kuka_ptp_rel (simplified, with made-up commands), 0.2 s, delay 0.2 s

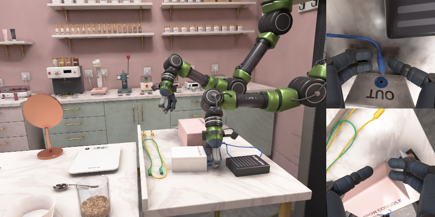R joints 16 29 91 30 -92 136, 650 -347 127, 0 0 -100, -80 -59 0, 23, tips 0 -21 130, 12 20 130, -12 20 130. L joints -27 36 57 -36 -91 -92, 640 -18 0, -2 -4 -100, 47 88 -5, 23, tips 0 20 128, 12 -20 130, -12 -20 131. Torso joints 665. Base. Camera 1126 575 401, -43 -87 -24, -89 45 -3

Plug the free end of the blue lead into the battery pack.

R: GRIP(23.9)
L: GRIP(14.4)
L: SET_thumb({thumb_x 0.0, thumb_y -1.1, thumb_z 0.1})
L: SET_index({index_x 0.0, index_y 1.0, index_z 0.0})
L: SET_middle({middle_x 0.0, middle_y 1.0, middle_z 0.0})
